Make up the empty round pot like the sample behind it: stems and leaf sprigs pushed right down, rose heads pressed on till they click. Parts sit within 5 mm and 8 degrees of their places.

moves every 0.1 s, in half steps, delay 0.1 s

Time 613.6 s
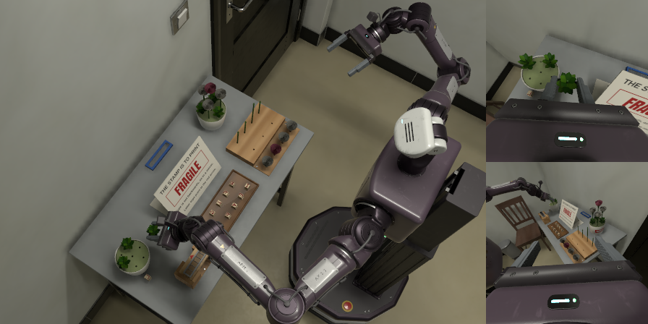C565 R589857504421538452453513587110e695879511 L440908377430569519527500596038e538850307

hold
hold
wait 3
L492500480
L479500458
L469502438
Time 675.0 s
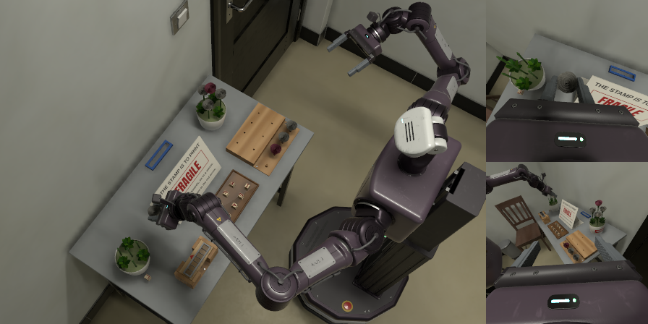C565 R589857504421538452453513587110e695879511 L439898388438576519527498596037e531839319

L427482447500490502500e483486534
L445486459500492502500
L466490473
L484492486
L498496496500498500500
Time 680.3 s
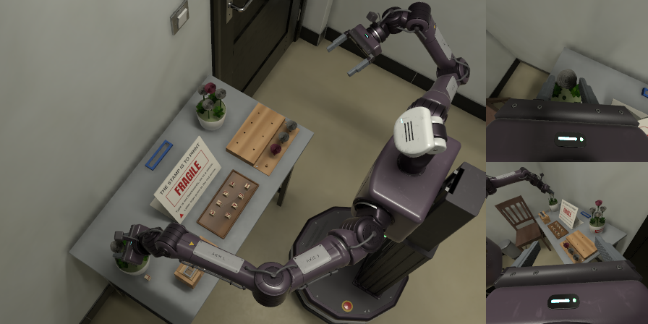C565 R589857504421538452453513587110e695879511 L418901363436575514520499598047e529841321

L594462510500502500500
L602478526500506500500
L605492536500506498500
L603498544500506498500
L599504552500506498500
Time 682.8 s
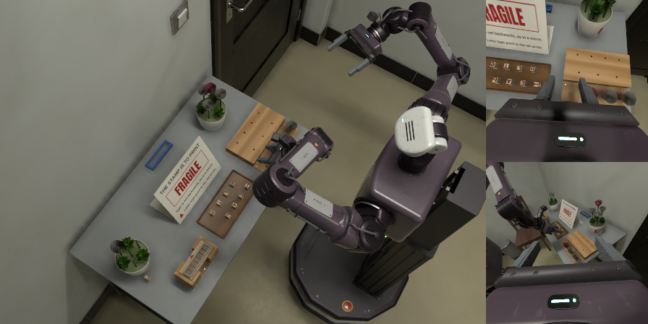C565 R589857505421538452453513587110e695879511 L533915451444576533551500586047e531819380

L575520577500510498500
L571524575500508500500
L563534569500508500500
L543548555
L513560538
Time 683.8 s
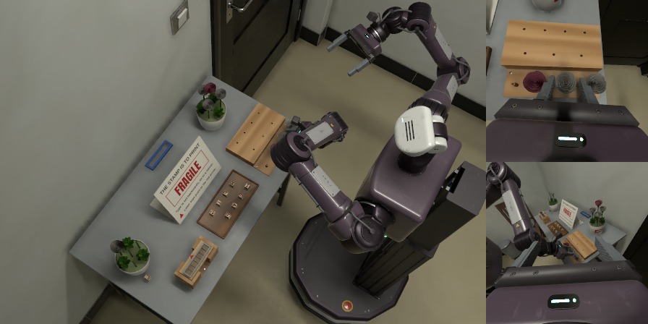C565 R589857504421538452453513587110e695879511 L551936476447576538558500581047e545836412

hold
L500498496
L500498496500500500478
hold
hold
hold
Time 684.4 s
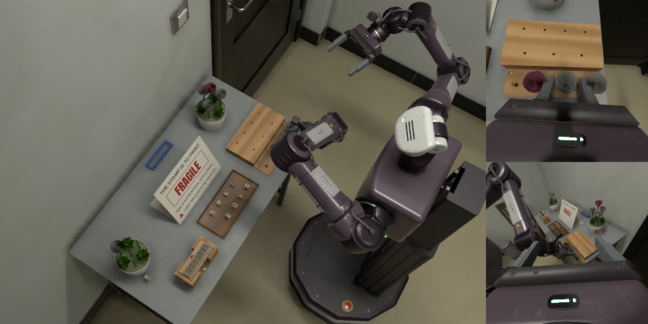C565 R589857505421538452453513587110e695879511 L551936476447576538558500581043e544836412

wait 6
L500498496
hold
hold
hold
L500476498
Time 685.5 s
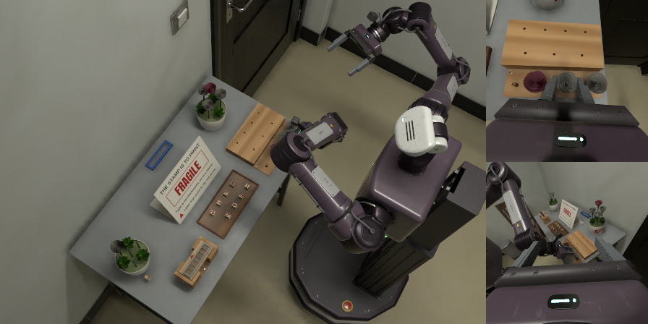C565 R589857505421538452453513587110e695879511 L551936476447576538558500581037e544836412

L498452496
L490430486
L478418474e493434458
L459426457502498500500e491424442
L441442441502496500500e475444424
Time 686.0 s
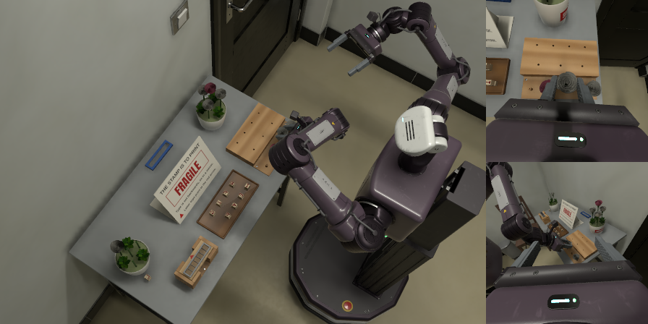C565 R589857505421538452453513587110e695879511 L547920473447576538558500581037e542826405

L429460431500494500500e461468413
L425474425
L423480425500496500500e456500397
L425480425500494500500
L425480425
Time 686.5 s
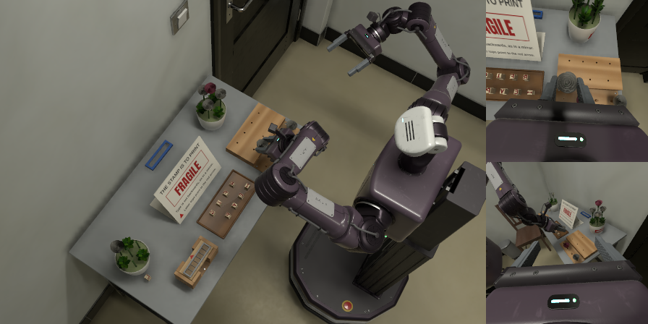C565 R589857504421538452453513587110e695879511 L527911454446576536555499584037e532817380

L425480425500496500500
L425480423502496500500e492508386
L425478423500494500500
L425478425500494500500
L425480427e506552388
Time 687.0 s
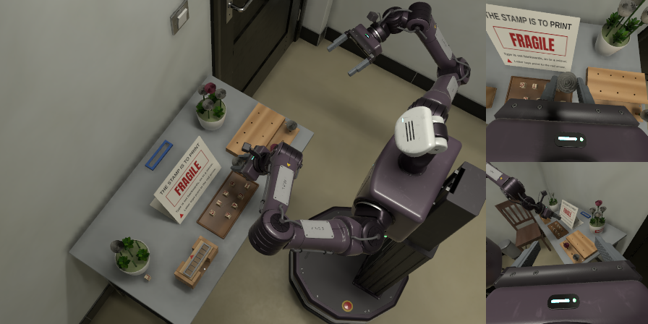C565 R589857504421538452453513587110e695879511 L505906434444576534551499586037e528819349

L423480425500496500500e510562392
L423480421500494500500e519554408
L425478425e523552422
L425480425502496500500
L425480425502494500500
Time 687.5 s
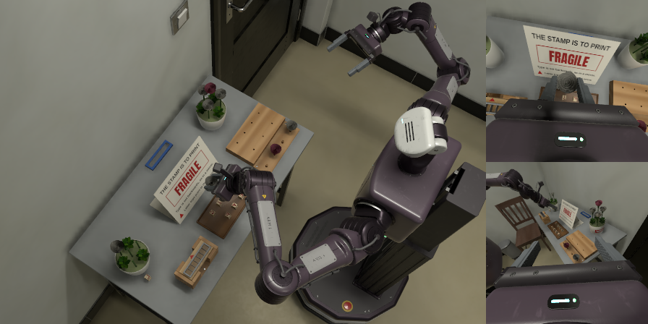C565 R589857504421538452453513587110e695879511 L484900414444576532548498588037e531833321

L425478425
L425478427500496502500
L425478427500494502500
L425478425500494500500
L427480425500496500500e508498492
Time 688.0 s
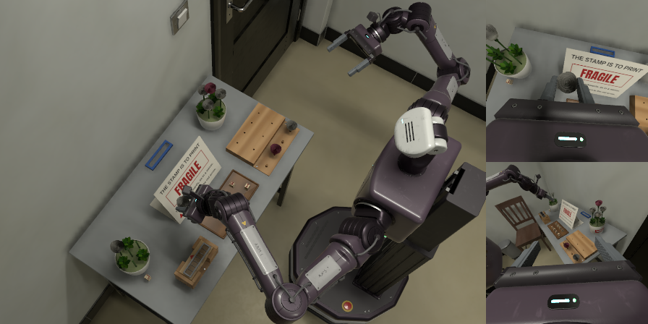C565 R589857504421538452453513587110e695879511 L462895395442576530544498590037e538842309

L427480427500496500500e504498496
L427478429500496500500e498498502
L431482429500496500500e496492506
L437480437500496502500
L453484453500496502500
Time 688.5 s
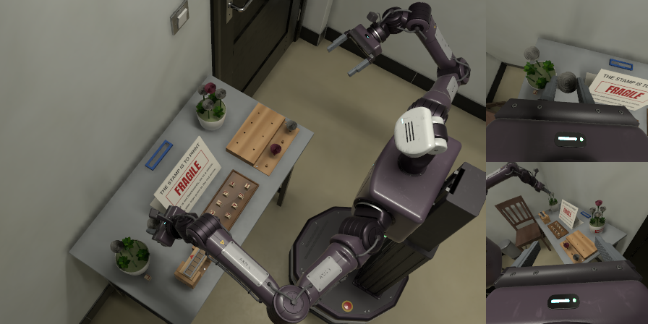C565 R589857504421538452453513587110e695879511 L441890375442576528541497591037e539842308

L469488468
L486492484
hold
hold
hold
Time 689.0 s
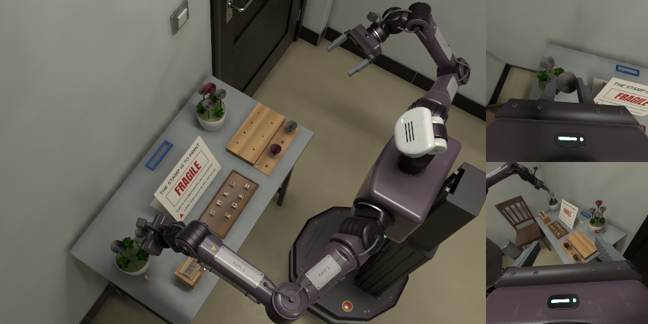C565 R589857504421538452453513587110e695879511 L435888370441576527539498592037e538841309

hold
hold
L504498500
hold
hold
L502498500
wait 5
L492500480
L479502458
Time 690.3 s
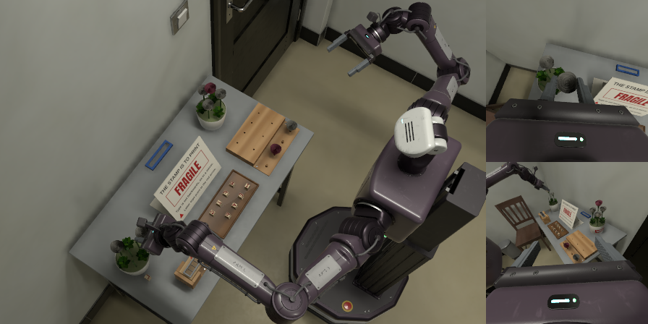C565 R589857504421538452453513587110e695879511 L435888370441576527539498592037e538841309

L471508442
L467516435
L473534446
L483546466
L494548484
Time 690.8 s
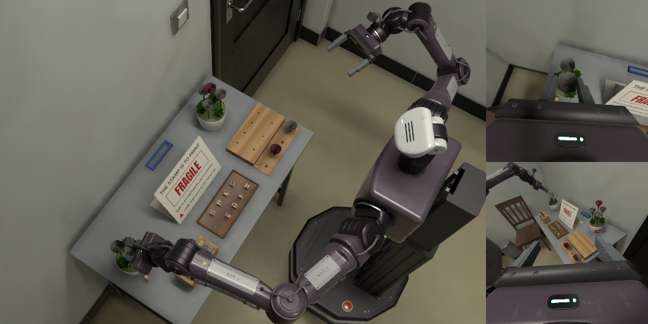C565 R589857504421538452453513587110e695879511 L427893356441576528540497592037e538842309

L500542494
L502530498
L504520500
L504516502
L502514500
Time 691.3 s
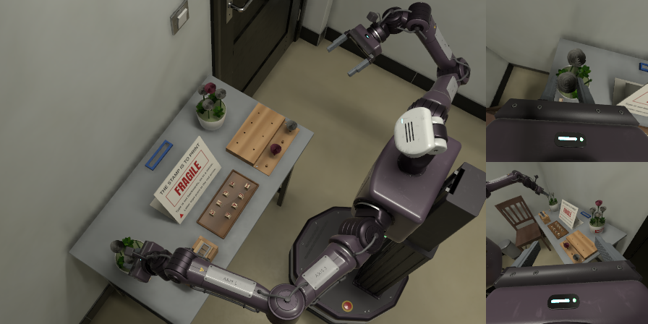C565 R589857504421538452453513587110e695879511 L426903354441576527539498592037e538845309

L502512500
L504516498
L504522498
L502526496
L502528494
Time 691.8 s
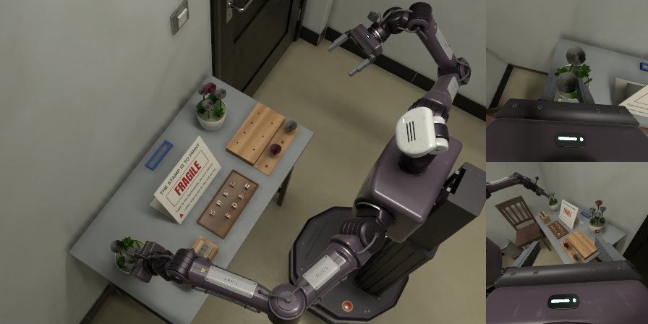C565 R590857504421538452453513587110e695879511 L426905355440575528540498592037e538846309

L502526494
L504512494
L506498494
L506496496500500498500
hold
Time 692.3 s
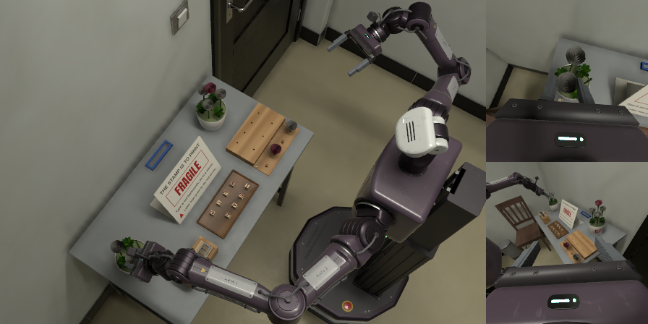C565 R589857504421538452453513587110e695879511 L426905354440575527539498592037e538846309

L506494498
hold
hold
L502498500500500500510
hold
hold
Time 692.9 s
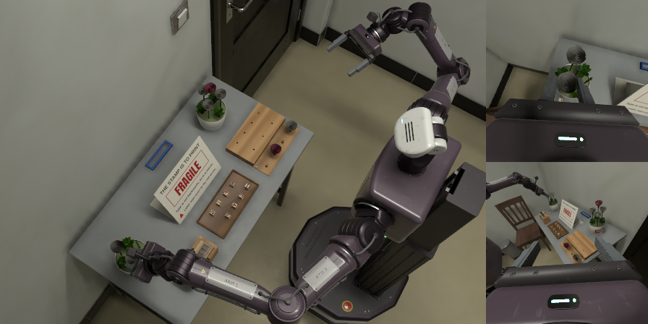C565 R589857504421538452453513587110e695879511 L426905354440575528540498592037e538846308

hold
hold
hold
L506496500
L518484494
L534470489
